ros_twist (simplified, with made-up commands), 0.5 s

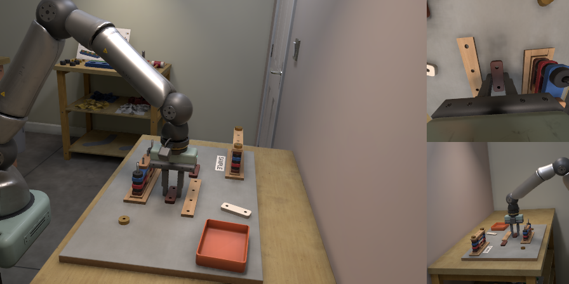R 33 -470 32, 0 0 -100, 2 100 0, 25. Base. Camera -752 -579 501, 93 2 -38, 5 -99 8

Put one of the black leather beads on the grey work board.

twist: {linear: {x: 0.000, y: 0.000, z: 0.006}, angular: {x: -0.01, y: 0.00, z: 0.00}}
gripper: {position: 0.037}
cmd_vel: {linear: {x: 0.000, y: 0.000}, angular: {z: 0.000}}
